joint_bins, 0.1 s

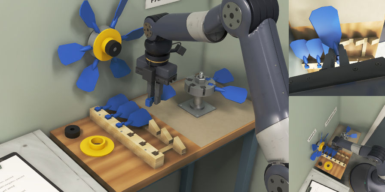R joints 16 41 71 0 69 71, 559 -142 104, 0 0 -100, -100 -6 0, 13. Torso joints 507. Base. Camera -160 814 831, 53 -67 -52, -76 -64 5

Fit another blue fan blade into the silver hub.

136 131 117 128 135 107 0 128 128 128 128
